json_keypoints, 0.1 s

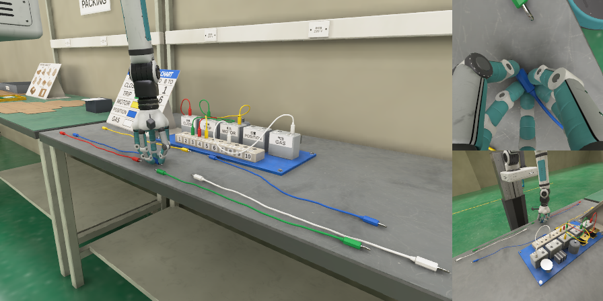R 477 5 17, 0 -9 -100, 4 100 -9, 24, tips 0 -29 147, 14 -5 148, 10 13 147, -9 11 148, -11 -4 148. Camera -80 -672 302, 77 57 -29, 59 -80 2
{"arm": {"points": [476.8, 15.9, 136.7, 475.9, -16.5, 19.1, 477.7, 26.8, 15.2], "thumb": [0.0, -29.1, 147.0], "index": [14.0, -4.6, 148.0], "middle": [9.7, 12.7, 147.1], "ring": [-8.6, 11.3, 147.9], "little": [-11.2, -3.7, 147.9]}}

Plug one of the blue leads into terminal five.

{"arm": {"points": [475.8, 15.4, 139.2, 475.1, -6.0, 20.6, 476.1, 16.1, 18.7], "thumb": [0.0, -8.5, 136.9], "index": [-13.8, 4.5, 127.5], "middle": [-6.9, -9.4, 128.2], "ring": [7.4, -9.7, 127.8], "little": [15.4, 4.9, 126.8]}}
